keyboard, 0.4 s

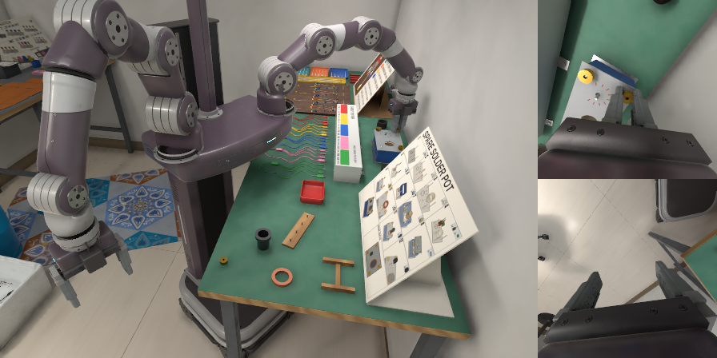R -329 541 404, 0 100 0, 70 0 71, 94. L 517 605 1188, 0 100 0, 99 0 15, 19. Base. Camera 1482, 0 58 81, 100 0 0

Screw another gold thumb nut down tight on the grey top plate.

L> s1 e29 z15
